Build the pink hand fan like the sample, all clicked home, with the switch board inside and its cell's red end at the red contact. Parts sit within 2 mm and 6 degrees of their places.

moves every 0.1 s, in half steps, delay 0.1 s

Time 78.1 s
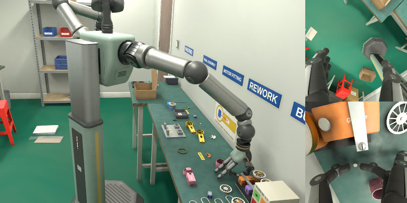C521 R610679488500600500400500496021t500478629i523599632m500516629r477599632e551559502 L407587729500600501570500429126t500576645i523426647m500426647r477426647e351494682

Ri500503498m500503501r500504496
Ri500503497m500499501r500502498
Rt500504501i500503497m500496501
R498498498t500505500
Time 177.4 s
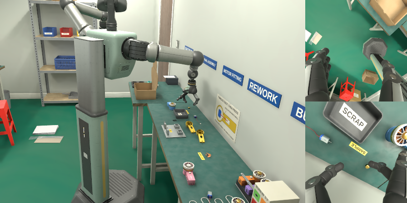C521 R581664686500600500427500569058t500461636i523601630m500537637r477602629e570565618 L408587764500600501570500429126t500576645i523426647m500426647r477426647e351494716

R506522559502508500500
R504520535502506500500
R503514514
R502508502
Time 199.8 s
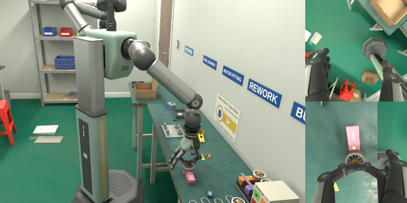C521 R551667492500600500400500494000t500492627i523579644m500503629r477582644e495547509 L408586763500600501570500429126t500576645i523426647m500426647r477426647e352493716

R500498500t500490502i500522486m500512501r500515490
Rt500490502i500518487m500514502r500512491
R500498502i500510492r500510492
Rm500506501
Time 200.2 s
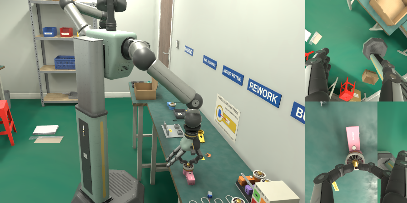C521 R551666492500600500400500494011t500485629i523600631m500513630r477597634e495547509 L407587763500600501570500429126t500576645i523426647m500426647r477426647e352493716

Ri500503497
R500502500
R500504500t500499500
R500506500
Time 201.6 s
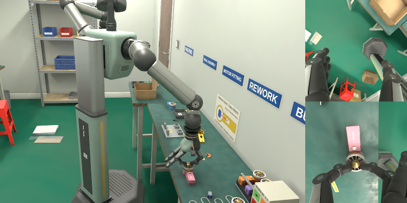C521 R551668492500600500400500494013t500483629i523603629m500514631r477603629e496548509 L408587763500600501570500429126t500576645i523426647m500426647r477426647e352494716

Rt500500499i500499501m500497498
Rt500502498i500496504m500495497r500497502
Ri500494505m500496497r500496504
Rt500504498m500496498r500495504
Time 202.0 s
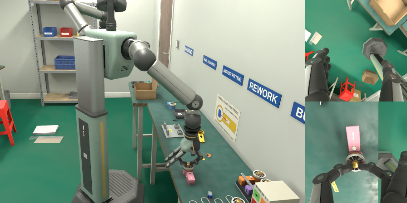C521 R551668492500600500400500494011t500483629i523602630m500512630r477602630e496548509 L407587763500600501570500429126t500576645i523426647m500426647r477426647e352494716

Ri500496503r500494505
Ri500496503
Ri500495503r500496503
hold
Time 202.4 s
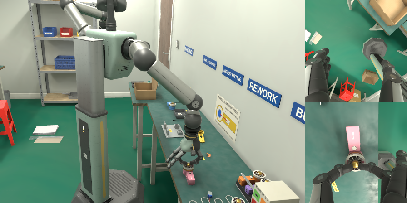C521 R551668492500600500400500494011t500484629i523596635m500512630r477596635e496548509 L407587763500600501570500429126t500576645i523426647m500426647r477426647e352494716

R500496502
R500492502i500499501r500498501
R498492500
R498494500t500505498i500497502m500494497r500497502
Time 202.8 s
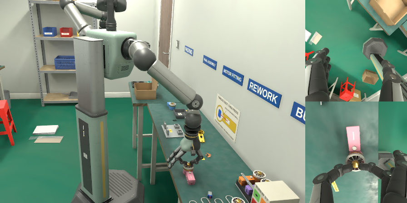C521 R551667492500600500400500494011t500484629i523592637m500512630r477593637e496548509 L408587763500600501570500429126t500576645i523426647m500426647r477426647e352494716

Ri500496503m500493497r500495503
Rt500506497i500495503m500492496r500494503
Ri500494503m500491496r500494503
R500498500t500507497i500495503m500490495r500495503
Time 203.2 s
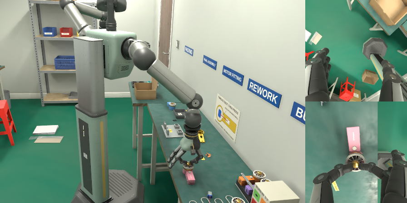C521 R551666492500600500400500494011t500484629i523588640m500512631r477588640e496547509 L407587763500600501570500429126t500576645i523426647m500426647r477426647e352494716

Rt500507496i500494503m500489494r500495503
hold
Ri500495502r500495502
hold
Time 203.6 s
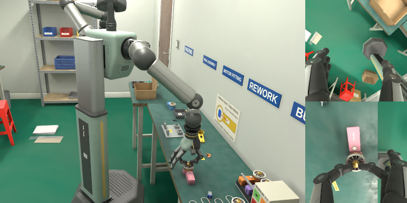C521 R551666492500600500400500494011t500484629i523581643m500512631r477582643e496547509 L408587763500600501570500429126t500576645i523426647m500426647r477426647e352494716

hold
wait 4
R500496502
hold
R498496500
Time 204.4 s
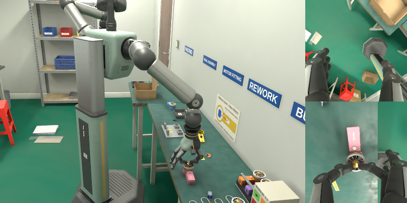C521 R551666492500600501400500494011t500484629i523579644m500512631r477578645e496547509 L408587763500600501570500429126t500576645i523426647m500426647r477426647e352494716

R498496500
hold
hold
hold
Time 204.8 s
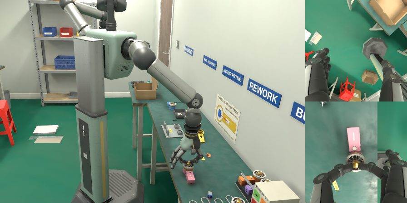C521 R551666492500600501400500494011t500484629i523579644m500512631r477578645e495547509 L408587763500600501570500429126t500576645i523426647m500426647r477426647e352494716

hold
R500502500498500500500
R500506500
R500508502
R500508500
hold
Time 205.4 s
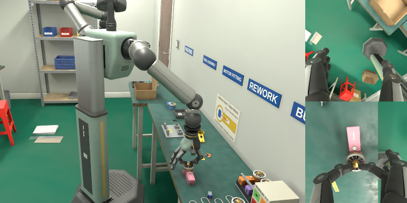C521 R551667492500600500400500494011t500484629i523579644m500512631r477578645e496547509 L407587763500600501570500429126t500576645i523426647m500426647r477426647e352494716

R498502500
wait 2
R500500500t500504498m500494498
R500498500t500500501m500499500
Rt500499500m500501500e496508500
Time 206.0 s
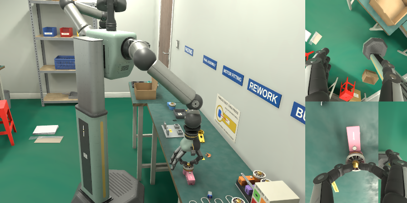C521 R551667492500600500400500494011t500484629i523579644m500512631r477578645e496548509 L407587763500600501570500429126t500576645i523426647m500426647r477426647e352494716

R498498500
Rt500498500m500502500
Rt500497500i500504498m500504500r500504498
R500496502t500494500i500509496m500507500r500509496
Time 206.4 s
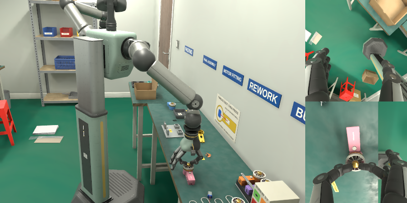C521 R551667492500600500400500494013t500483629i523579644m500513631r477578645e495548508 L408587763500600501570500429126t500576645i523426647m500426647r477426647e352493716

R500492500t500491500i500516491m500509500r500513493
R500480500t500489501i500516490m500510500r500513492
R498466500t500489501i500513491m500511500r500513491
R496450502t500488503i500509493m500512502r500510493
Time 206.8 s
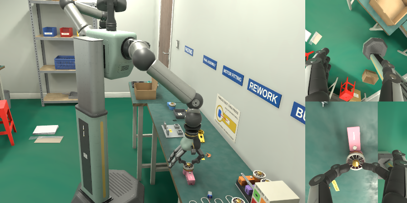C521 R551665492500600500400500494029t500475629i523593637m500522631r477590638e495547508 L408587763500600501570500429126t500576645i523426647m500426647r477426647e352493716

R496440502t500490505m500511506r500507495
R490436499i500502498r500505496
R482438498t500496503i500502498e465466504
R480452498
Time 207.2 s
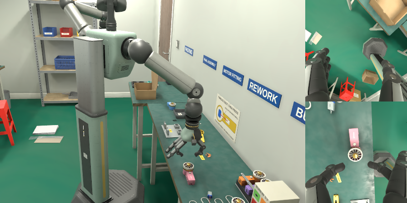C521 R550653492500600499400500494054t500464634i523601631m500536636r477601631e491539509 L408587763500600501570501429126t500576645i523426647m500426647r477426647e352493716

R480466498i500503497
R486480499
R494490499
hold
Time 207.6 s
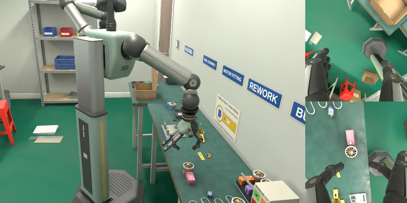C521 R546645492500600499400500494057t500462636i523600631m500537637r477602630e485534510 L407587763500600501570500429126t500576645i523426647m500426647r477426647e352494716

hold
R500500502500502500500
hold
hold
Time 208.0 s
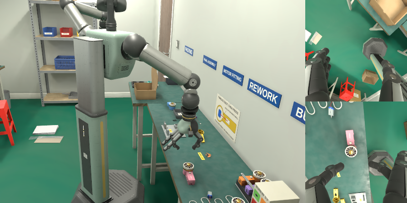C521 R546645492500600500400500494057t500462635i523600631m500537637r477602630e485534510 L407587763500600501570500429126t500576645i523426647m500426647r477426647e352494716

hold
hold
hold
hold
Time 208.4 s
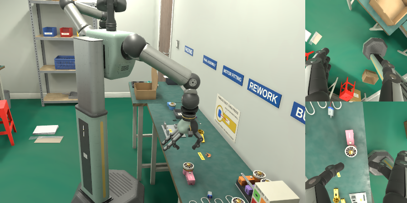C521 R546645492500600500400500495057t500462635i523600631m500537637r477602630e485534510 L407587763500600501570500429126t500576645i523426647m500426647r477426647e352494716

hold
hold
hold
hold
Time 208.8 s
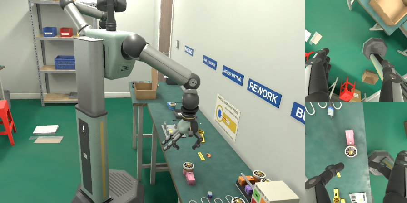C521 R546645492500600500400500495057t500462635i523600631m500537637r477602630e485534510 L407587763500600501570500429126t500576645i523426647m500426647r477426647e352494716

done
